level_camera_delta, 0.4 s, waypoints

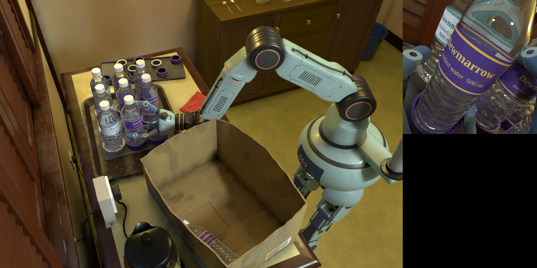R -234 920 920, -100 0 -2, -2 -2 100, 105, tips 0 -60 147, 52 30 146, -52 30 146. Base. Camera 1021, 0 73 69, 100 0 0

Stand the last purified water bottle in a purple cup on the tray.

R500498502500500500499t500500500i499500500m501500500
